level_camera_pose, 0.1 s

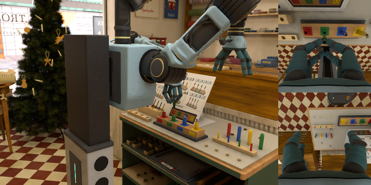R 368 126 953, 0 100 0, -61 0 79, 112, tips 19 -66 131, 19 66 131, -19 66 131, -19 -66 131. L 172 318 1193, 0 100 0, 61 0 -79, 6, tips 18 11 130, 19 -12 130, -19 -7 129, -19 7 129. Base. Camera 481, 0 23 97, 100 -1 0
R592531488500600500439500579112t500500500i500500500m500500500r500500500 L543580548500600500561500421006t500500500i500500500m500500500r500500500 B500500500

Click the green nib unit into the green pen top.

L543583548500600500561500421000t500491496i500515494m500511495r500489495
